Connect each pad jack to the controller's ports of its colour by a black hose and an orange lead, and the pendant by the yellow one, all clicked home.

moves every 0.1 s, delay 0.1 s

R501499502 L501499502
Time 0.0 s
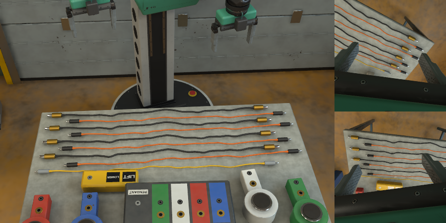C548 R445695513500600501594500535110e364637559 L551709512500600501594500534110e623674567

B503499497
B512498490
B523496481
L500501497 B534494472
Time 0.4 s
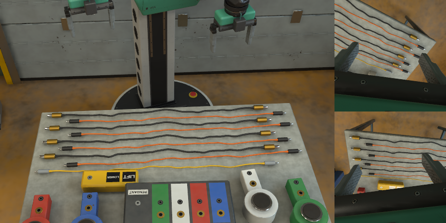C548 R443695512500600500594500533110e364637559 L549708509500600500595500533110e622674564

B543491464
R499500499 B550490458
B553489456
B553489455
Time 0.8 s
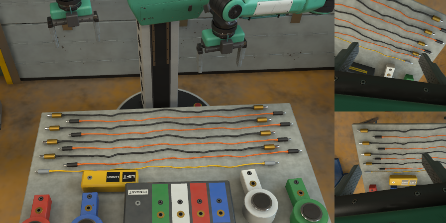C548 R432695497500600501598500522110e359637554 L537709483500600501598500522110e616675533

B551489457
B546491461
B539492467
B529494475
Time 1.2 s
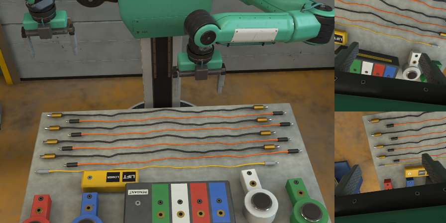C548 R417695484500600501599500510110e352637550 L521709457500600501600499510110e605674497

B518496484
hold
hold
hold
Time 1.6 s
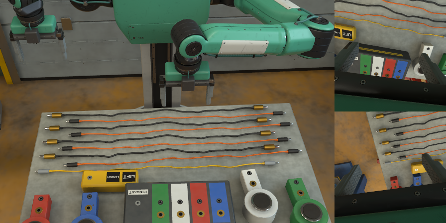C548 R412695481500600501600500506110e349637549 L514709450501600501600499506110e599674482

hold
hold
hold
hold
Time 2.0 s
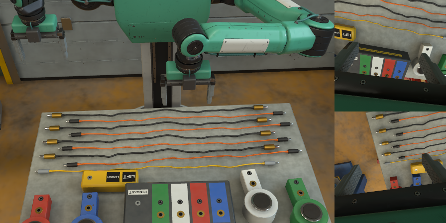C548 R413695481500600501600500506110e349637549 L515709450500600501600500506110e599674482

hold
hold
hold
hold
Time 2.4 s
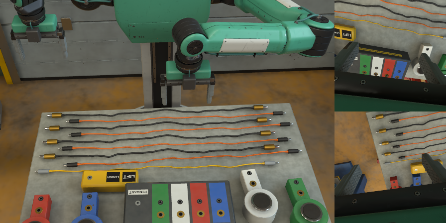C548 R413695482500600501600500506110e349637549 L515709451500600501600500506110e599674482

R501496501 L501497501
R501492501e501492498 L501492501e499494500
R501487502e501486498 L501487502e499488499
R501483502e501481497 L501483502e499483499
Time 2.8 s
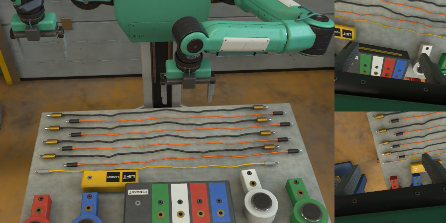C548 R413693481500600501600500506110e349636549 L515707450500600501600500506110e599673482

R501479502e501479497 L501480502e499481499
R501475501e502476498 L501475501e499478500
R501473501e502476499 L501473501e498477500
R501474501e502477498 L501474501e499478500
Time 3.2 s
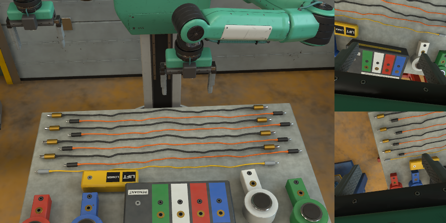C548 R413684481500600501600500506110e349628549 L515697450500600501600500506110e599665482

R501477501e501478498 L501477501e499480499
R501478501e501478498 L501479501e499480499
R502480502e501478497 L501480501e500481500
R502479502e501478497 L501479502e500480500
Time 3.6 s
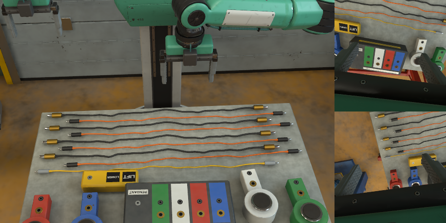C548 R413674481500600501600500506110e349618549 L515688450500600501600500506110e599655482

R501477502e501477498 L502478502e500480500
R501476501e501477498 L502477502e499479500
R501478501e501477498 L501478501e499480499
R501478501e501477498 L501478501e499479499
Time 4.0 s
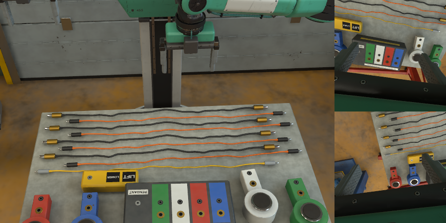C548 R413665481500600501600500506110e349609549 L515678451500600501600500506110e599646482

R501477501e501477498 L501477501e499479500
R501478502e501478498 L501478502e499479500
R501478502e501478498 L501479502e499480500
R501478502e501478498 L501478501e499480499
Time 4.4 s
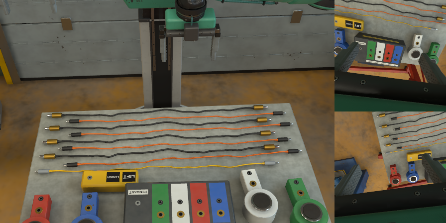C548 R413656481500600501600500506110e349600549 L515669451500600501600500506110e599637482

R502478501e501477497 L501478501e499480499
R502479501e501477497 L501479502e499480500
R501478502e501477498 L502478502e500479500
R501477502e501477498 L502478501e500479500
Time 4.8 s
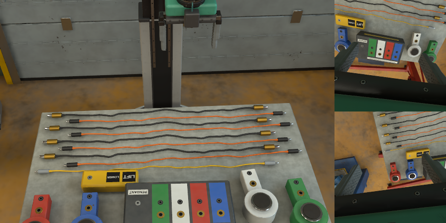C548 R413647481500600501600500506110e350591549 L515660451500600501600500506110e599628482

R501477502e501477498 L501477501e499479499
R501478501e502477497 L501478502e499479499
R501478501e502477497 L501478502e499480499
R502480502e501478497 L501480501e499481499
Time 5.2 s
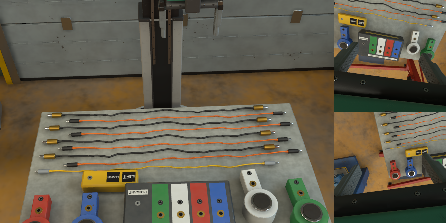C548 R412637481500600501600500506110e349581549 L515651451500600501600500506110e599618482

R502484502e500480496 L501484501e500483499
R501489501e500485497 L502489501e500488500
R501494501
L501498502
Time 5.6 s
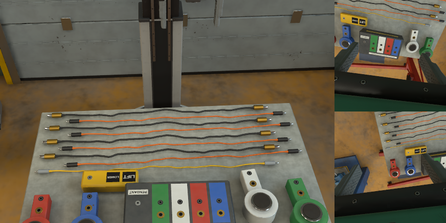C548 R413632481500600501600500506110e349574549 L515645450500600501600500506110e599611482

hold
hold
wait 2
R499499502500501500500
R494502502500503500500
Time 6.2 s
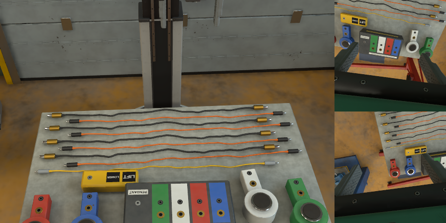C548 R413631481500600501600500506110e349573549 L515645451500600501600500506110e599611482

R488506501501506500500
R482510502502509500500 L501499501
R476514503503512500500
R471520504503514500500
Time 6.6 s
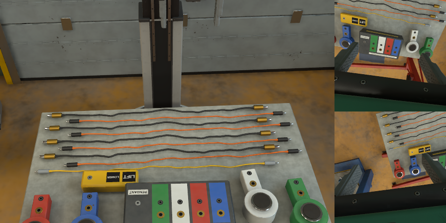C548 R408634481501600502600499498110e347577551 L515645450500600501600500506110e599611482

R468526505504516501500
R466532507506518501500
R467538510507519501500
R469544513509519501500
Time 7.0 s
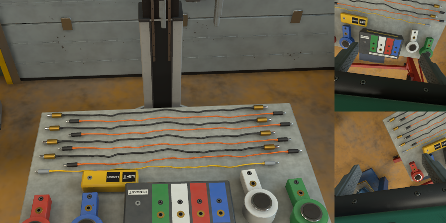C548 R394646482502600509597501474110e340590554 L515645450500600501600500506110e599611482

R473551515510519502500e489541502
R478557517511519503500e490548500
R484561519512518504500e492553498
R491564519513517505500e495555493
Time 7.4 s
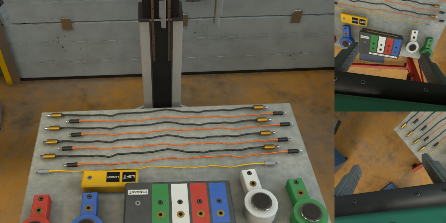C548 R382668487504597523586508449110e335610557 L515645450500600501600500506110e599611482

R499566515512517507500e499563487
R506567509510516510500e503568483
R511567500506516512500e508567480
R515566491503517515500e513562474
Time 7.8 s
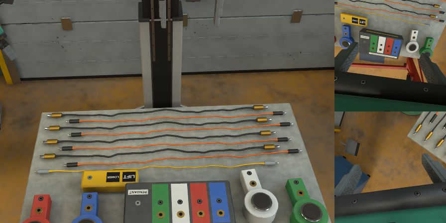C548 R380696493502592539568527432110e334633553 L515645450500600501600500506110e599611483

R519564484499518517500e518556469
R523559477495516519500e522549464
R526554473492514520500e525543461
R528547470490512520500e527536460
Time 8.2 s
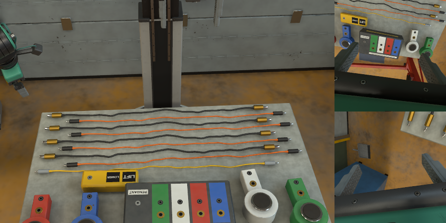C548 R388724486490591540541540418110e341657540 L515645450500600501600500506110e599611482

R529540469487510519500e529529460
R529533469485508517500e529523461
R528526469485506516500e529518463
R527519470484505514500e529514465
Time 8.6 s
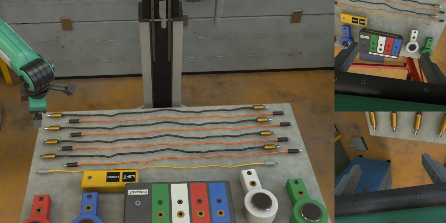C548 R400743473469591527517533407110e354670524 L515645450500600501600500506110e599611482

R525514472484503512500e527509468
R522510475485502510500e524506472
R519505478487501508500e521504476
R516502482489500506500e518502480
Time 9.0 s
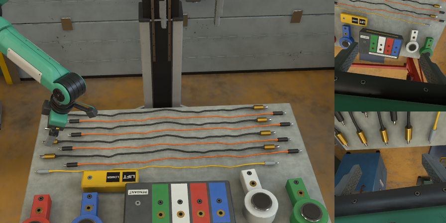C548 R411750460454588509507513401110e365675510 L515645450500600501600500506110e599611482

R512501487492500505500e514501485
R508500492494500503500e510501490
hold
R501499500
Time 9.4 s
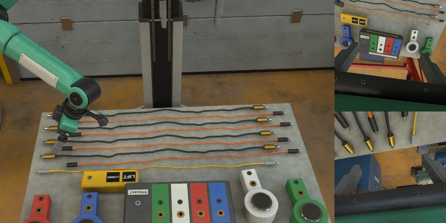C548 R416751454447585498506501400110e371675504 L515645450500600501600500506110e599611482

hold
hold
hold
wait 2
R501498502
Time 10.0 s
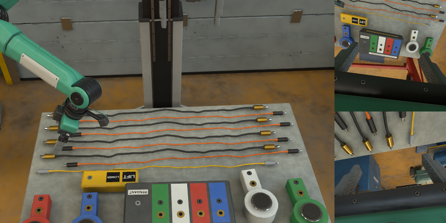C548 R416751454447585497506500400110e371675504 L515645450500600501600500506110e599611482

hold
R501498502
hold
hold
R499500501500500500479 L509512503498495499479e509494505
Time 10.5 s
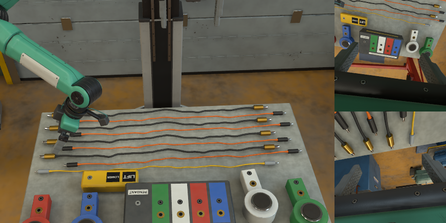C548 R417751454447585497506500400110e371675504 L515645450500600501600500506110e599611482

R498502501500500500460 L518526504497489497460e518495509
R497503501500500500470 L527536506496485496464e520505509
R497503501500500500471 L530542506495483495464
R497504500 L530545506495482495500
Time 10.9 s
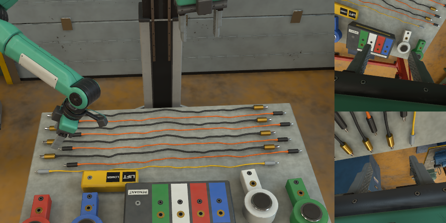C548 R415752454447585497506500400057e370675505 L523657452506600497597495523057e605610486

R497504500500500501478 L529545506495482495478
R496504501 L529544506495482494500
R496504501 L529544507495482494500
R495504501 L529544507495483495500
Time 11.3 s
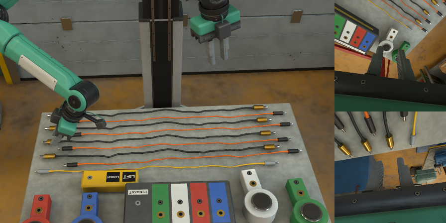C548 R414754454447585497506501400025e370675505 L535677454516598492587490548025e613618489

R496504501 L529544506495483495500
R496504501 L529544506495482495500
R496504501 L529545506495482495500
R496504501 L529544506495482495500e506520506
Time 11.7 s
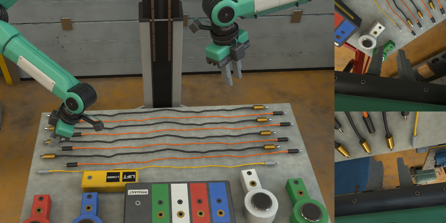C548 R412757454447585497506501400025e370675506 L547696457525596491570488570025e619627493

R496504501 L528544507495482494500e505518505
R496504501 L528544507495483494500
R496504501 L528545506495483495500
R496504501 L528545506495482495500
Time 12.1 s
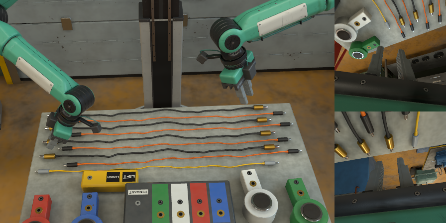C548 R410759454447585497506500400025e369676506 L559716459536593492549489587025e622635496

R496503500 L527545506494482495500
R496504501 L527545506494482495500
R496504501 L527545506495483495500
R496504501 L526545505495483495500
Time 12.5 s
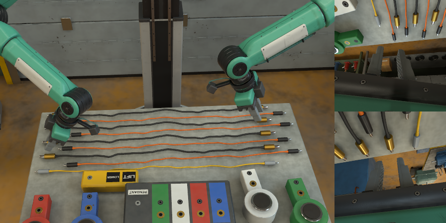C548 R408761454447585497506501400025e369676507 L571735462545589496522493597025e623646499

R496504501 L525545505495483495500
R496504501 L525546505495484495500
R496504500 L524544504496487496500
R497502500 L518534503497493498500
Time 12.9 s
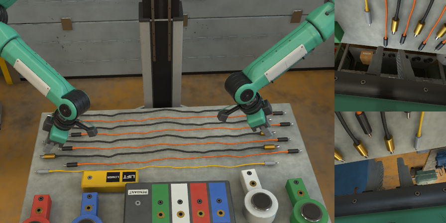C548 R406763453447585497506501400025e369676508 L582756464552585502498499600025e621657502

R498501501 L511521502
L505509501
L501502501500500500500
hold
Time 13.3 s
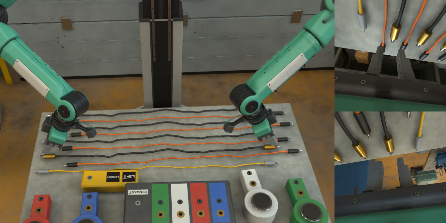C548 R406764453447585497506501400025e369677508 L586764464553585503494500600025e620662503

hold
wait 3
L500498501
hold
hold
